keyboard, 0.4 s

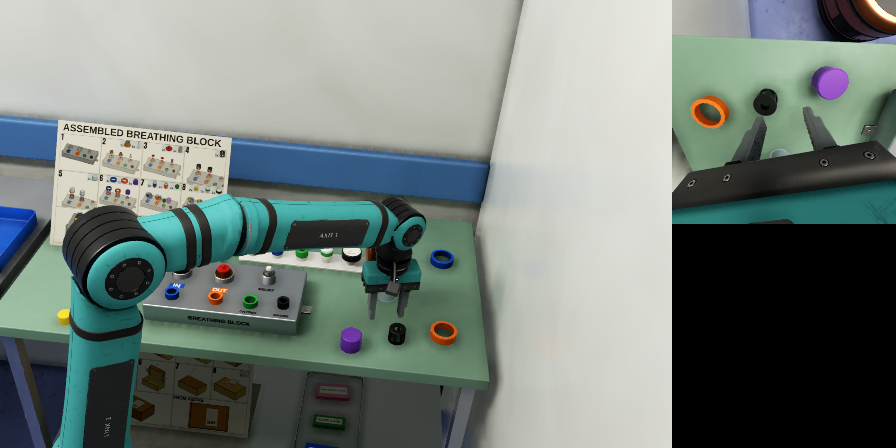R 158 974 1088, -1 100 0, -99 -1 -17, 51. Base. Camera 1845, 3 57 82, 100 -5 0

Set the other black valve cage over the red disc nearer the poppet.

> d12 f8 s4
